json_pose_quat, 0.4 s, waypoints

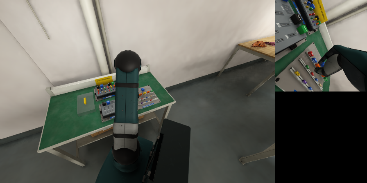R 216 -473 903, -24 -36 -90, 71 -69 9, 6, tips 15 32 125, 15 62 126, 7 43 74. Base. Head -68 46. Camera -30 98 1618, 26 -64 -72, -93 -38 0
{"arm": {"position": [0.216, -0.473, 0.903], "rotation": [0.122, 0.902, 0.372, -0.181], "gripper": 0.006, "thumb": [0.015, 0.032, 0.125], "index": [0.015, 0.062, 0.126], "middle": [0.007, 0.043, 0.074]}, "base": [0.000, 0.000, 0.000], "head": [-1.184, 0.804]}

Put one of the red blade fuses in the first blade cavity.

{"arm": {"position": [0.115, -0.535, 0.893], "rotation": [0.126, 0.876, 0.365, -0.288], "thumb": [0.015, 0.031, 0.125], "middle": [0.007, 0.043, 0.073]}, "head": [-1.182, 0.804]}
